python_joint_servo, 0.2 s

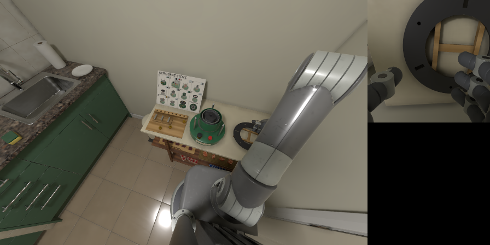R joints 15 37 -17 113 9 38 -42, 494 -243 938, 0 0 -100, 98 -20 0, 76, tips 0 -51 176, 30 49 178, 0 49 178, -30 48 179. Torso joints 853. Base. Camera 8 173 1709, 53 12 -84, 23 -97 0
arm.servo_j([0.267, 0.644, -0.289, 1.971, 0.150, 0.658, -0.741])
arm.gripper.move(0.076)
arm.move_thumb(0.000, -0.051, 0.176)
arm.move_index(0.030, 0.049, 0.178)
arm.move_middle(0.000, 0.049, 0.178)
arm.move_ring(-0.030, 0.048, 0.179)
torso.move(0.853)
base.move(0.000, 0.000, 0.000)

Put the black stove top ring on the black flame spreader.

arm.servo_j([0.182, 0.690, -0.342, 1.950, 0.234, 0.657, -0.512])
arm.gripper.move(0.079)
arm.move_thumb(0.000, -0.052, 0.176)
arm.move_index(0.030, 0.050, 0.178)
arm.move_middle(0.000, 0.050, 0.178)
arm.move_ring(-0.030, 0.050, 0.178)
